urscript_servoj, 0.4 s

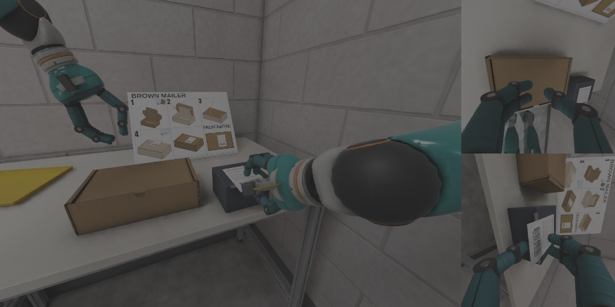R joints 69 51 -85 118 -2 -60 93, 525 -63 86, 82 31 -48, 45 17 88, 30, tips 0 -24 145, 12 23 147, -12 23 147. L joints 98 64 -96 68 -52 63 -56, 601 263 178, 14 -37 -92, 30 -86 40, 17, tips 0 18 145, 12 -17 146, -12 -17 146. Torso joints 479. Base. Camera 201 -2 274, 94 -2 -35, -2 -100 0
servoj([1.2062, 0.8872, -1.4921, 2.0594, -0.0340, -1.0538, 1.6288]) # right
rq_move(195) # right
set_thumb([0.000, -0.024, 0.145]) # right
set_index([0.012, 0.023, 0.147]) # right
set_middle([-0.012, 0.023, 0.147]) # right
servoj([1.7158, 1.1091, -1.6764, 1.1783, -0.9123, 1.0959, -0.9791]) # left
rq_move(220) # left
set_thumb([0.000, 0.018, 0.145]) # left
set_index([0.012, -0.017, 0.146]) # left
set_middle([-0.012, -0.017, 0.146]) # left
set_torso([0.479])
set_base([0.000, 0.000, 0.0000])

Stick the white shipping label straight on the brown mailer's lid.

rq_move(215) # right
set_thumb([0.000, -0.020, 0.146]) # right
set_index([0.012, 0.017, 0.147]) # right
set_middle([-0.012, 0.018, 0.147]) # right
rq_move(219) # left
set_thumb([0.000, 0.017, 0.145]) # left
set_index([0.012, -0.018, 0.146]) # left
set_middle([-0.012, -0.016, 0.146]) # left
set_base([0.000, 0.000, 0.0002])
